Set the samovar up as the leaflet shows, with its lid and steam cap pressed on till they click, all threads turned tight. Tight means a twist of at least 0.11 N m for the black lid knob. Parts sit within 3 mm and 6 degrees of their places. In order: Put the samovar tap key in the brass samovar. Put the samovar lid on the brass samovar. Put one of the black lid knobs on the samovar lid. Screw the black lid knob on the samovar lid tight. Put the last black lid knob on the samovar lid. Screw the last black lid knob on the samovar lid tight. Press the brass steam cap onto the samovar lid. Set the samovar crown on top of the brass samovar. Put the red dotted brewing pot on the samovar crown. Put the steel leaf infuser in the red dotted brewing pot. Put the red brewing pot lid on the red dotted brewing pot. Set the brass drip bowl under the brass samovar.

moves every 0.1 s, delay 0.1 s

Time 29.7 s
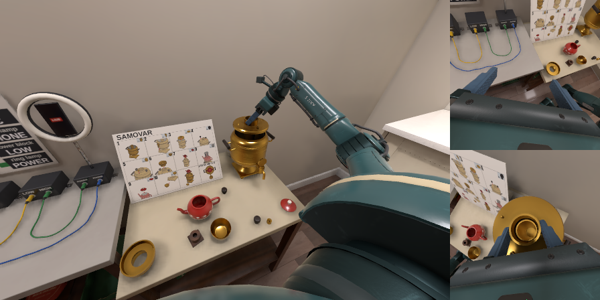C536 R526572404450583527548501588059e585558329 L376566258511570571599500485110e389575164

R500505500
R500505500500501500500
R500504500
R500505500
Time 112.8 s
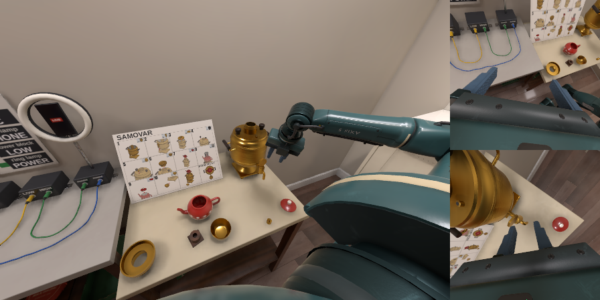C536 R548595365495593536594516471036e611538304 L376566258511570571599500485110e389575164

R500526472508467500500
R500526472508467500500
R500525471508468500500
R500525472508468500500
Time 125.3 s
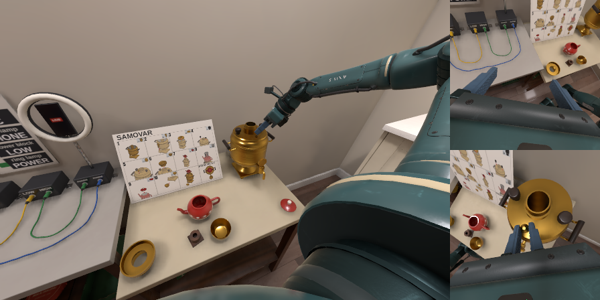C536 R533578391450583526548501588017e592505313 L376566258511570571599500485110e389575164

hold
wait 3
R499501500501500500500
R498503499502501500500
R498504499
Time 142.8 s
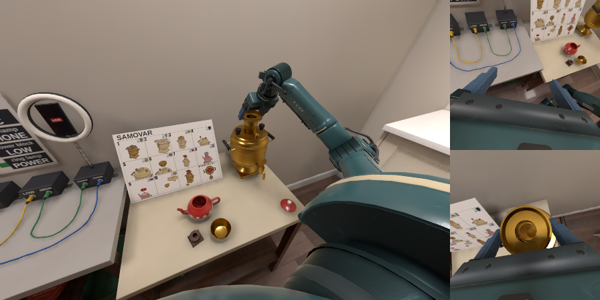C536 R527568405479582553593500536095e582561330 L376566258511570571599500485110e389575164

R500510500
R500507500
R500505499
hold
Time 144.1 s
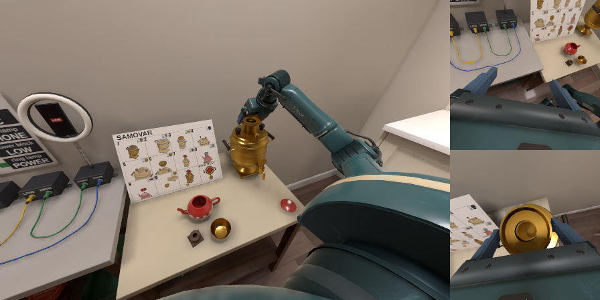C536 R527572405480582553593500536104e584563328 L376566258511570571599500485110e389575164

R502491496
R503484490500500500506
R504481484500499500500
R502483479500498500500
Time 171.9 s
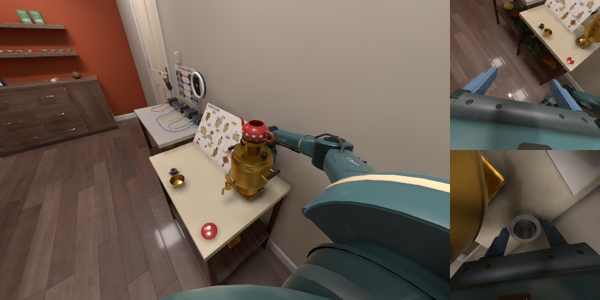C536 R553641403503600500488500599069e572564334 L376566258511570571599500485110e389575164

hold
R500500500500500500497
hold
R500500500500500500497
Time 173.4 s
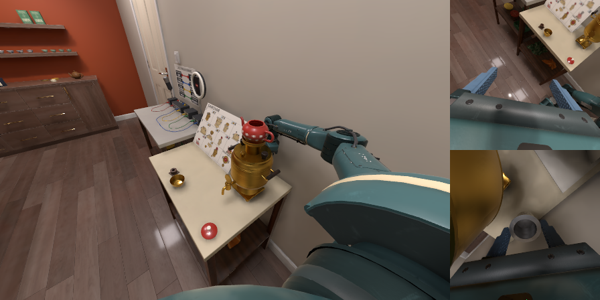C536 R553626403503600500488500599063e577557334 L376566258511570571599500485110e389575164

R499473499
R499472498
R497469497
R496466497
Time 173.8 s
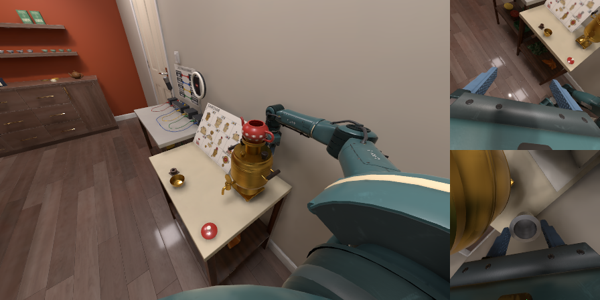C536 R553615402503600500488500599063e580553333 L376566258511570571599500485110e389575164

R497464497
R497463496
R496459496
R495454497e499482502
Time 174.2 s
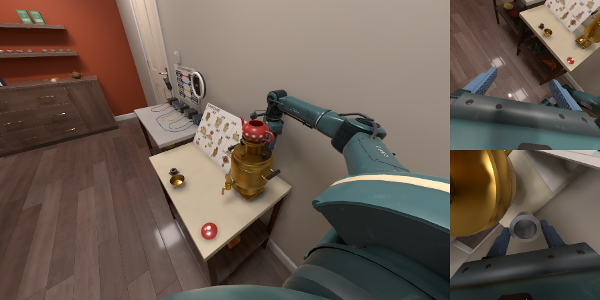C536 R551599401503600500488500599063e581549333 L376566258511570571599500485110e389575164

R495450496500501500500e496481504
R495447496500502500500
R495446496500503500500
R494446496500504500500
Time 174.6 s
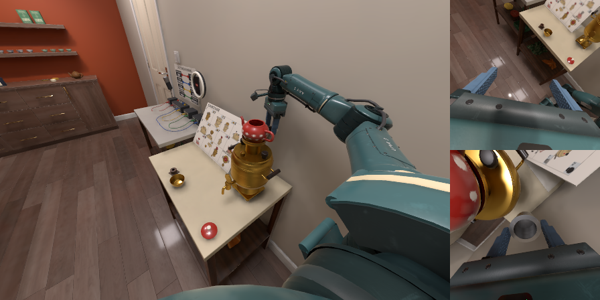C536 R549578400503600500490500599063e580541334 L376566258511570571599500485110e389575164

R494446496500504500500
R492448495500504501500e487466502
R488453486500506501500e497459494
R483460475500508500500e505463489
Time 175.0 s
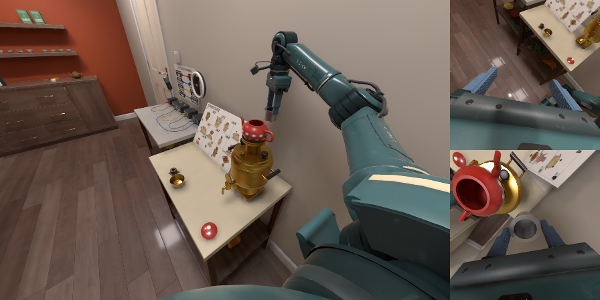C536 R546555398502600500496500600063e574530335 L376566258511570571599500485110e389575164

R479478465500509500500e513481489
R476494461499509500500e516495490
R479503464499508500500e515498491
R483505471500506500500e512494491
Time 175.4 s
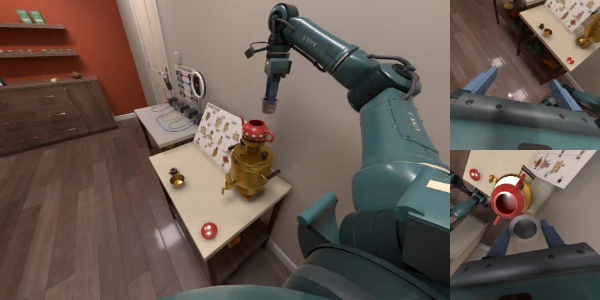C536 R537544385502600501508499600063e579521331 L376566258511570571599500485110e389575164

R490507483e508496494
R496509493499501501500e504500498
R498508499e502501499
R499505500
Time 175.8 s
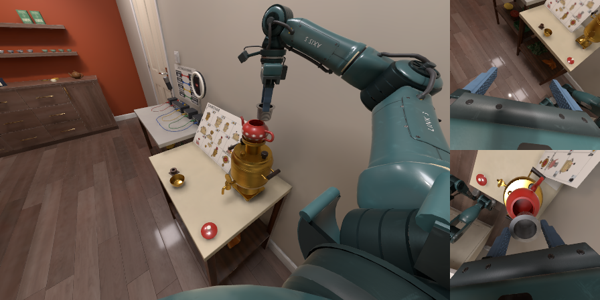C536 R532546376502600501514499599063e582519328 L376566258511570571599500485110e389575164

R500502500500500500500
hold
hold
hold
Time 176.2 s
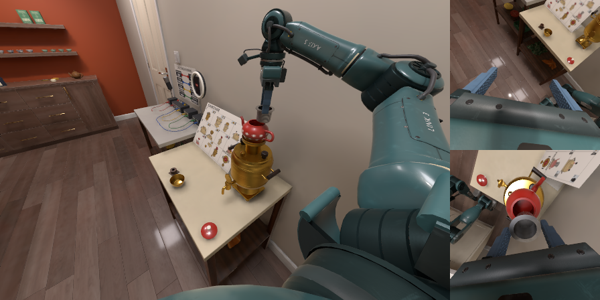C536 R532548376501600500514500599063e583520328 L376566258511570571599500485110e389575164

hold
R499500500
R496500501
R494500501
R494501501
R494501501
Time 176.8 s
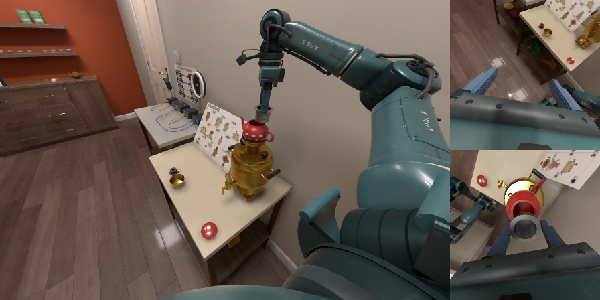C536 R531548377501600500514500599063e582519329 L376566258511570571599500485110e389575164

R494501501
R495501501500500499500
R495501501
R494501501
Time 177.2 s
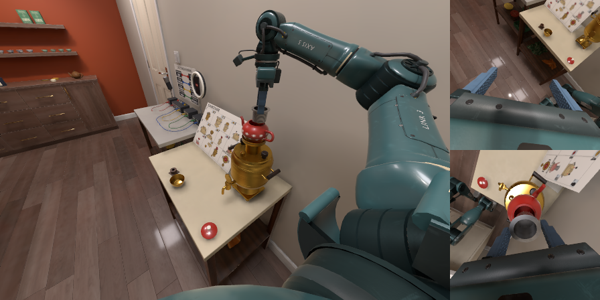C536 R529548377502600500514500599063e580519330 L376566258511570571599500485110e389575164

R495501500
R498503500
R500505500
R500505500
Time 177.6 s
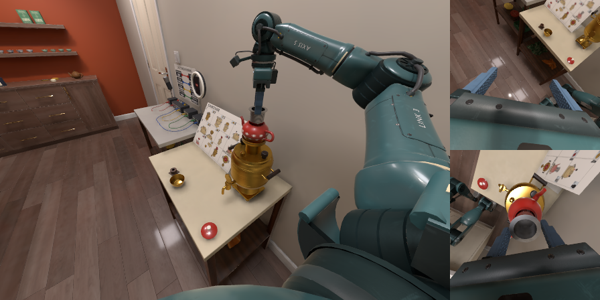C536 R527549377502600500514500599063e579518330 L376566258511570571599500485110e389575164

R500505500
R500506500
R500506500
R500506500
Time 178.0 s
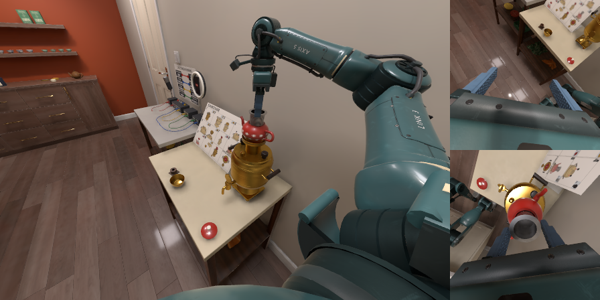C536 R527552377502600500514500599063e579520330 L376566258511570571599500485110e389575164

R500505500
R500506500
R500506500
R500506500
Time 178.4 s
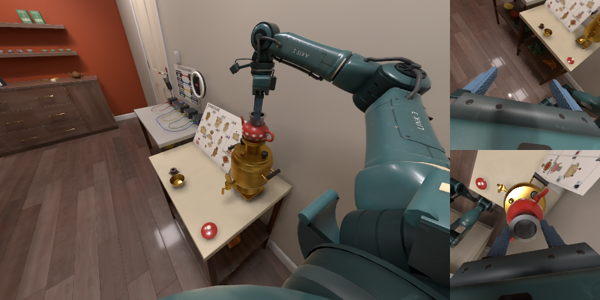C536 R527554377502600500514500599063e580521330 L376566258511570571599500485110e389575164

R500505500
R500506500
R500506500
R500506500
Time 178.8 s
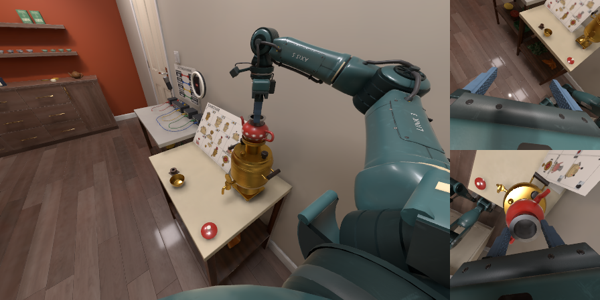C536 R527557377502600500514500599063e581522330 L376566258511570571599500485110e389575164

R500505500
R500505500
R500506500
R500506500
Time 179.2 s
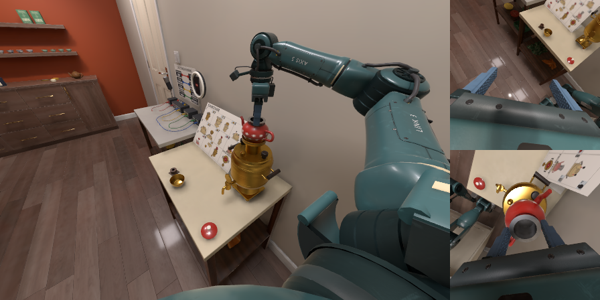C536 R527559377502600500514500599063e581523330 L376566258511570571599500485110e389575164

hold
R500501500
hold
hold
R500500500500500500510
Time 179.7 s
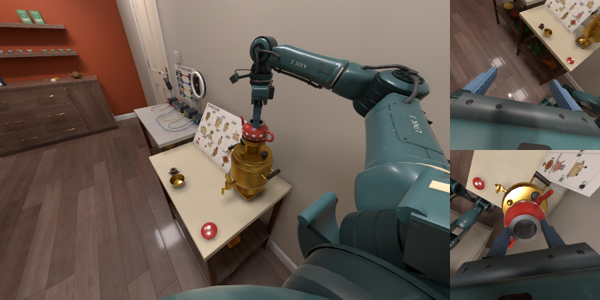C536 R527561377502600500514500599063e581523330 L376566258511570571599500485110e389575164

hold
hold
hold
R499499500500500500463
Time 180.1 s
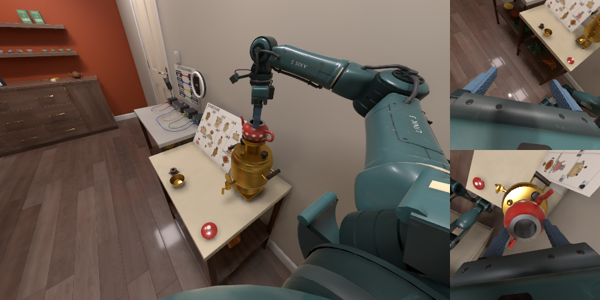C536 R527561377502600500514500599073e581523330 L376566258511570571599500485110e389575164

R498492498500500501500
R495485495500500503500
R485488487501501507500
R475497479502501510500
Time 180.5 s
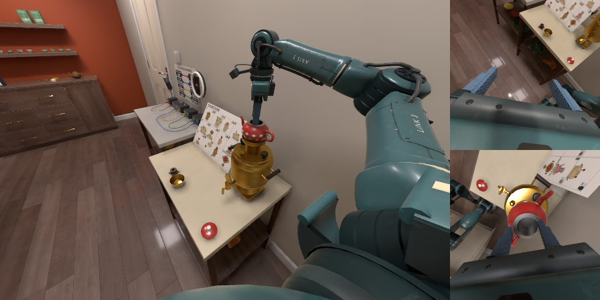C536 R525557376499600500514500599048e581522330 L376566258511570571599500485110e389575164

R472503475502500512500e512504494
R473506475502500512500
R475514473501500512500
R476524472501500511500
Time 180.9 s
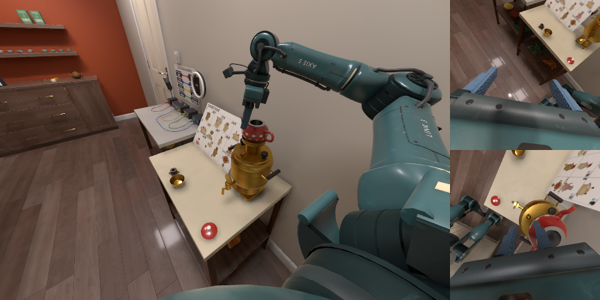C536 R513559365482598504515499599036e585524328 L376566258511570571599500485110e389575164

R480534473501501509500
R484541475501501507500
R487545476500500505500
R489545477500500505500
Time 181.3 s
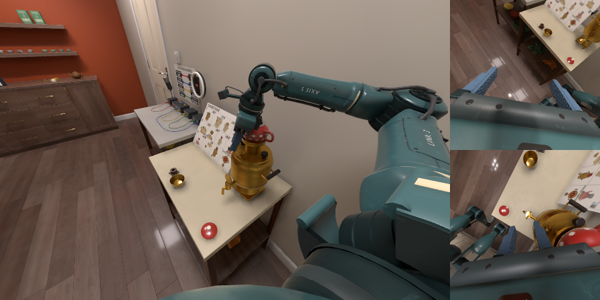C536 R505574354471595506516499599036e591531326 L376566258511570571599500485110e389575164

R489545477500500505500
R489545477500500505500e503508498
R488545477501501505500
R488544477501501505500
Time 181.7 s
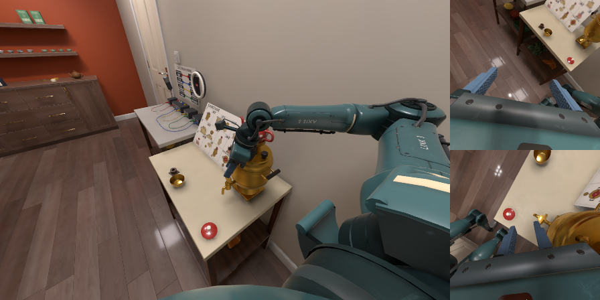C536 R500593344464593506516499599036e593535325 L376566258511570571599500485110e389575164

R488545476500500505500
R488545477500500505500
R489545477501501504500
R489544478501501504500
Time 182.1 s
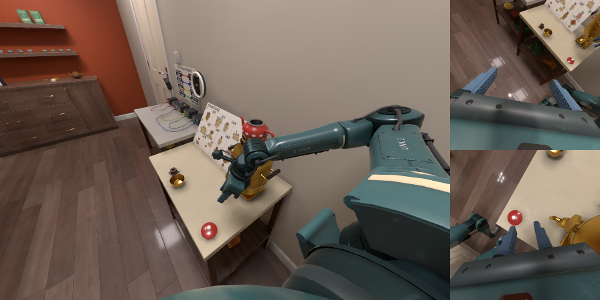C536 R495613334458590507517500599036e591540327 L376566258511570571599500485110e389575164

R489543478501500505500
R489540480501500505500e483519510
R490534485e481517510
R490527493500500502500
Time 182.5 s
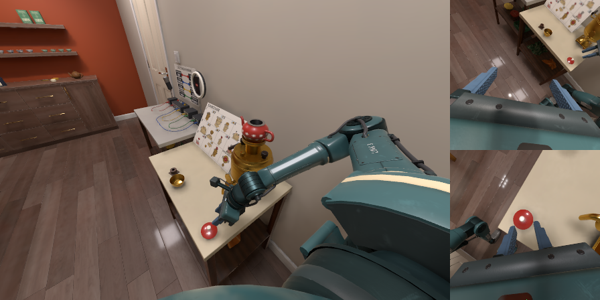C536 R490631324452588508517500599036e583548332 L376566258511570571599500485110e389575164

R492519499
R494511501
R496505501
R498503501
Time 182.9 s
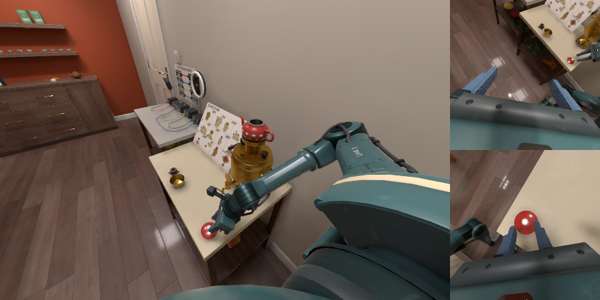C536 R487638323451587508517500599036e578553334 L376566258511570571599500485110e389575164

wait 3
R500500500
hold
hold
R497505500
R495510500
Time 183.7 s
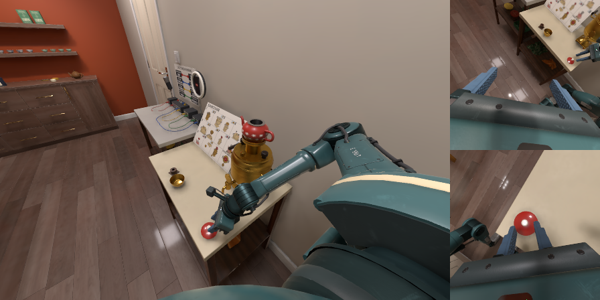C536 R487638324451587508517500599036e577553334 L376566258511570571599500485110e389575164

R493513501
R493513502
R495511501
R496507501
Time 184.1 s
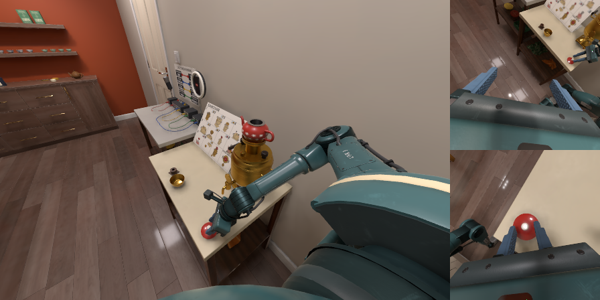C536 R484643324451587508517500599036e573557336 L376566258511570571599500485110e389575164

R498504500
hold
hold
R500500500500501500495
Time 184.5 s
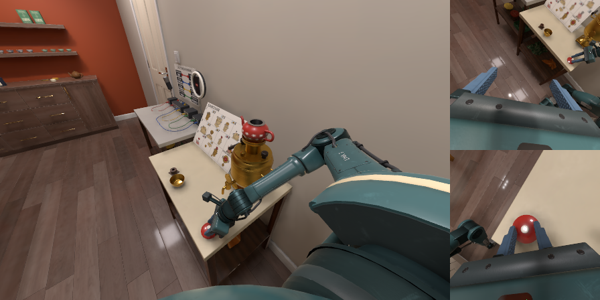C536 R483645324451587508517500599036e572558336 L376566258511570571599500485110e389575164

hold
R500500500500500500495
hold
R500500500500500500495
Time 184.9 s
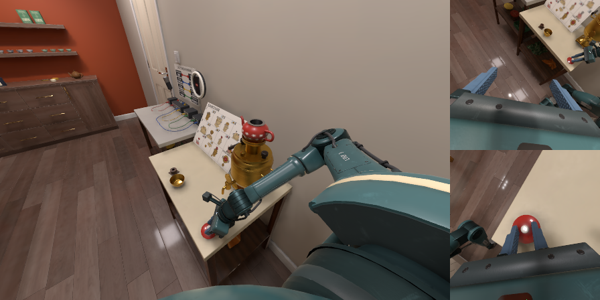C536 R483645324451587509517500598026e572558336 L376566258511570571599500485110e389575164

hold
R500500500500500500495
hold
R500500500500500500495
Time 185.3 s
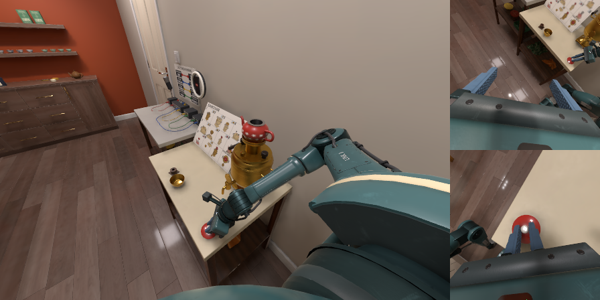C536 R483645324451587509517500598016e572558336 L376566258511570571599500485110e389575164

hold
hold
hold
R501490500500500500495
R501478501e506484501
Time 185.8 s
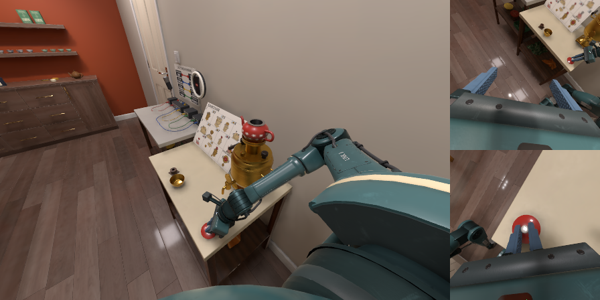C536 R483645324451587509517500598015e572558336 L376566258511570571599500485110e389575164

R504468505500504500500e510480499
R508463509500508499500e517479496
R513458514500511500500e522479491
R515455517500513500500e527480488
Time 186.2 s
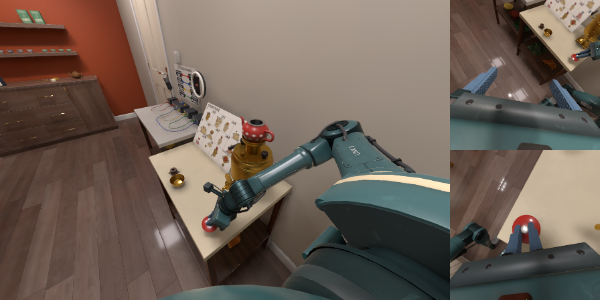C536 R485633326452587512523500597015e577551335 L376566258511570571599500485110e389575164

R516454518500514500500e526483486
R516454518500515500500
R516454518500515500500
R516454518500515499500
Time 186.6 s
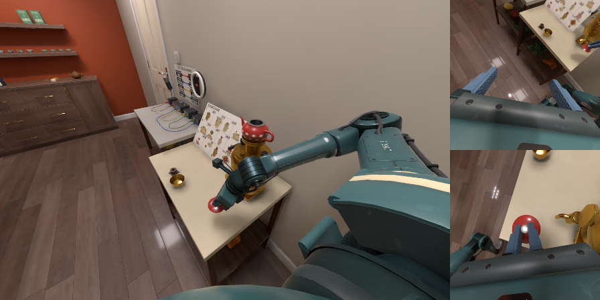C536 R492613334455587521543500590015e588543329 L376566258511570571599500485110e389575164

R517454519500514499500
R517455519500514500500
R516454519500515500500
R516454519501515500500
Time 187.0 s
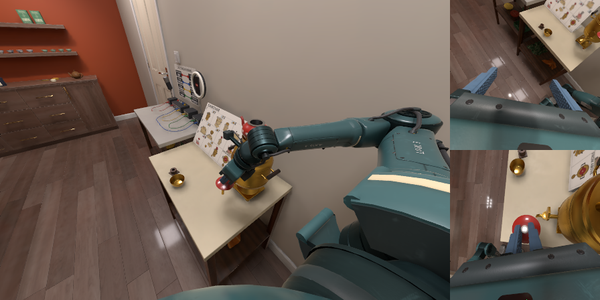C536 R499593342461587530561500579015e595540323 L376566258511570571599500485110e389575164

R516454519501515500500
R517454518500515500500
R517454519500515500500e499487499
R518454520500516499500
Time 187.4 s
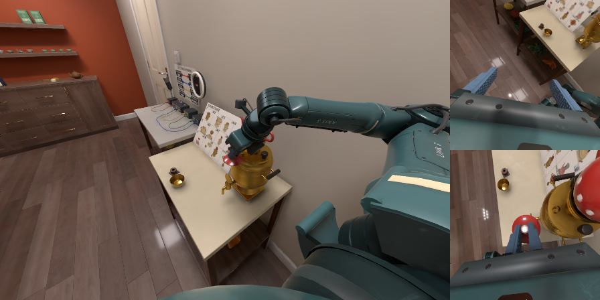C536 R506573350468587539577500563015e597537321 L376566258511570571599500485110e389575164

R521456522500518499500
R524462525500521500500
R528472529501525500500
R530482531501526500500
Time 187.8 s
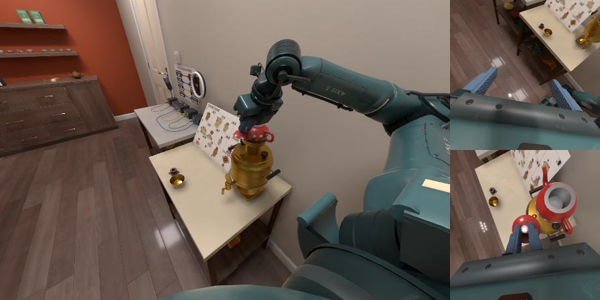C536 R515555359480587545591500541015e596532322 L376566258511570571599500485110e389575164

R526491527500523500500
R521497521500518500500
R513502513501511499500
R506504506501505499500
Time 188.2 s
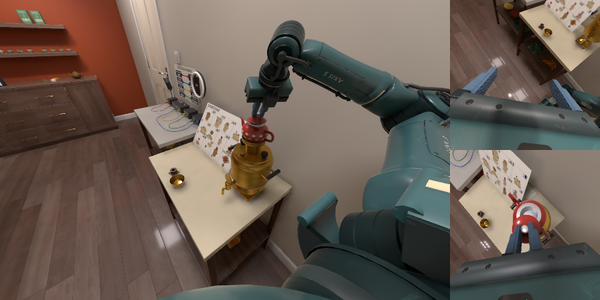C536 R526550370496587549600500508015e595531322 L376566258511570571599500485110e389575164

R501504502500502500500
R500504500
hold
hold
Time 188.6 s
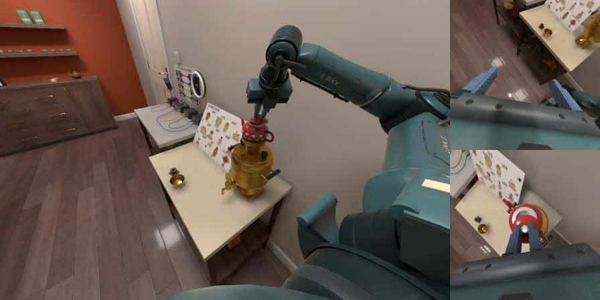C536 R528552372499587550600500503015e595531323 L376566258511570571599500485110e389575164

hold
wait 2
R500500503
R499500506
R499500509
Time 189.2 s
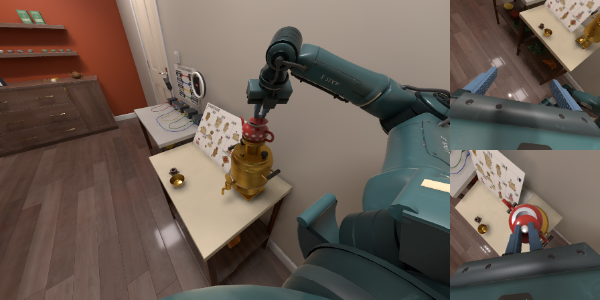C536 R528552373499587550600500503015e595531323 L376566258511570571599500485110e389575164

R499501510
R499503510
R499505509
R499506506
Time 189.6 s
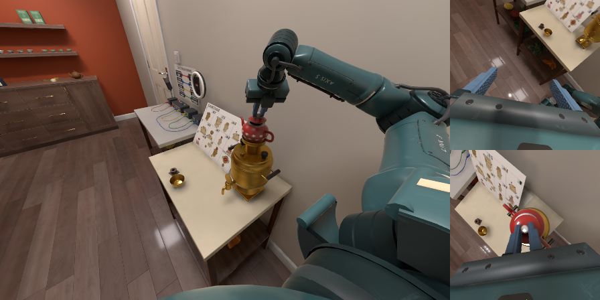C536 R527553377499587550600500503015e594531324 L376566258511570571599500485110e389575164

R500507503
R500507500
R500505500
R500503500
